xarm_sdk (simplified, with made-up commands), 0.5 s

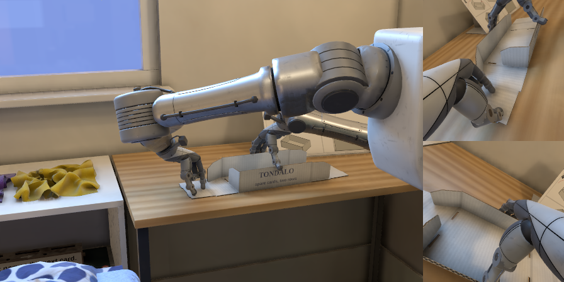R 651 129 817, -8 19 -98, 100 4 -7, 104, tips 6 -31 120, 25 135 118, 6 136 120, -11 136 115. L 615 356 778, -21 -22 -95, -72 69 -1, 19, tips 15 -29 133, 16 -81 135, 7 -47 80, -11 -44 71. Base. Camera -709 713 1305, 92 -28 -27, -29 -96 -1
right.set_servo_cartesian([650.5, 128.9, 817.0, -175.8, -11.0, 91.2])
right.set_gripper_position(850)
right.move_thumb(6.5, -31.3, 120.1)
right.move_index(24.8, 134.9, 118.4)
right.move_middle(6.4, 135.5, 119.7)
right.move_ring(-11.1, 136.4, 114.7)
left.set_servo_cartesian([614.8, 355.9, 778.5, -179.6, -17.6, -134.0])
left.set_gripper_position(152)
left.move_thumb(15.2, -29.4, 133.0)
left.move_index(16.2, -81.5, 135.3)
left.move_middle(6.9, -46.7, 80.0)
left.move_ring(-10.7, -43.5, 71.5)
base.move(0.0, 0.0, 0.0)

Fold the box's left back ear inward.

right.set_servo_cartesian([650.0, 135.9, 810.0, -175.9, -11.0, 91.1])
right.move_thumb(6.3, -30.7, 120.2)
right.move_index(25.5, 133.7, 119.5)
right.move_middle(6.4, 134.6, 120.7)
right.move_ring(-11.0, 135.8, 115.4)
left.set_servo_cartesian([615.1, 363.9, 766.3, -179.5, -17.7, -134.9])
left.set_gripper_position(246)
left.move_thumb(12.1, -14.1, 134.8)
left.move_index(15.7, -75.9, 134.7)
left.move_middle(6.9, -46.8, 80.2)
left.move_ring(-10.7, -43.5, 71.6)
base.move(-0.1, 0.0, 0.0)
